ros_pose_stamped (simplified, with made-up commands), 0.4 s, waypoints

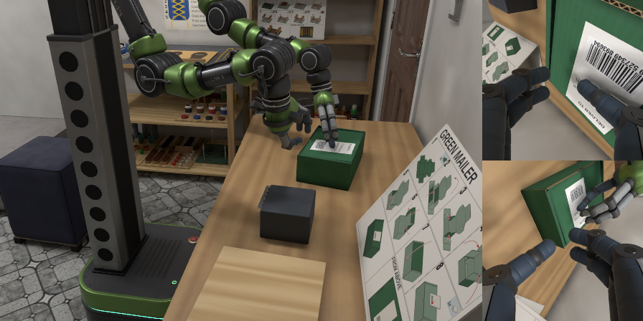R 602 -345 984, 35 67 -65, 29 58 76, 14, tips 0 -16 146, 12 15 147, -12 15 147. L 683 -201 914, 22 -74 -63, 12 67 -74, 29, tips 0 24 146, 12 -21 147, -12 -21 146. Base. Camera 632 -1300 1378, -16 88 -44, 98 18 -1
right_pose: {position: {x: 0.6017, y: -0.3450, z: 0.9839}, orientation: {x: 0.211, y: 0.883, z: 0.406, w: 0.103}}
right_gripper: {position: 0.0139}
right_thumb: {thumb_x: 0.0000, thumb_y: -0.0162, thumb_z: 0.1459}
right_index: {index_x: 0.0115, index_y: 0.0149, index_z: 0.1465}
right_middle: {middle_x: -0.0115, middle_y: 0.0147, middle_z: 0.1471}
left_pose: {position: {x: 0.6827, y: -0.2006, z: 0.9141}, orientation: {x: 0.012, y: 0.904, z: -0.409, w: 0.125}}
left_gripper: {position: 0.0285}
left_thumb: {thumb_x: 0.0000, thumb_y: 0.0245, thumb_z: 0.1463}
left_index: {index_x: 0.0115, index_y: -0.0214, index_z: 0.1465}
left_middle: {middle_x: -0.0115, middle_y: -0.0209, middle_z: 0.1464}
base: {forward: 0.0000, left: 0.0000, turn_left: 0.000}

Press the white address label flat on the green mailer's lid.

right_pose: {position: {x: 0.6029, y: -0.3454, z: 0.9832}, orientation: {x: 0.211, y: 0.883, z: 0.406, w: 0.103}}
right_gripper: {position: 0.0137}
right_thumb: {thumb_x: 0.0000, thumb_y: -0.0159, thumb_z: 0.1458}
right_index: {index_x: 0.0115, index_y: 0.0150, index_z: 0.1465}
right_middle: {middle_x: -0.0115, middle_y: 0.0146, middle_z: 0.1471}
left_pose: {position: {x: 0.6412, y: -0.1962, z: 0.9058}, orientation: {x: 0.024, y: 0.910, z: -0.412, w: 0.026}}
left_gripper: {position: 0.0457}
left_thumb: {thumb_x: 0.0000, thumb_y: 0.0420, thumb_z: 0.1473}
left_index: {index_x: 0.0115, index_y: -0.0216, index_z: 0.1465}
left_middle: {middle_x: -0.0115, middle_y: -0.0210, middle_z: 0.1463}
base: {forward: -0.0001, left: 0.0000, turn_left: 0.000}
